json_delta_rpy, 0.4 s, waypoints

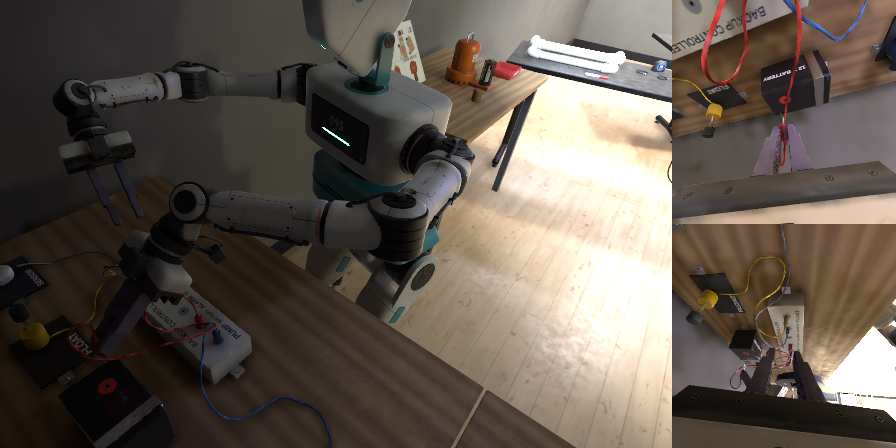R 599 -106 207, -1 70 -71, -100 -1 1, 32. L 717 160 190, 70 5 -71, -6 100 1, 15. Base. Camera 701 661 762, -51 -58 -63, -79 61 7

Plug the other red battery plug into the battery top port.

{"right": {"position": {"x": 0.0, "y": -0.1, "z": -0.1}}, "left": {"position": {"x": -39.6, "y": -32.5, "z": 62.7}, "rotation": {"roll": 0.0, "pitch": 0.1, "yaw": 0.0}, "grip": 0.00}}
